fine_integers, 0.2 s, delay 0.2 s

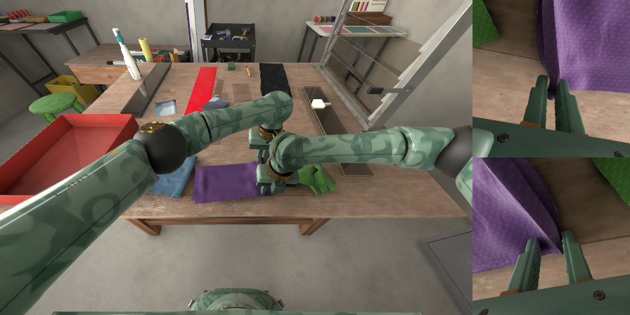R 441 -106 19, 6 7 -100, 0 -100 -7, 25. L 545 -91 53, -2 4 -100, 1 100 4, 10. Base. Head 0 50. Camera 182 0 497, 64 0 -77, 0 -100 0
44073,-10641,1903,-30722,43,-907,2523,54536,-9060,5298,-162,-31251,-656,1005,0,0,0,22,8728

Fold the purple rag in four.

44061,-10103,1640,-30657,52,-905,1331,54557,-9088,5295,-184,-31250,-664,524,0,-7,0,29,8730
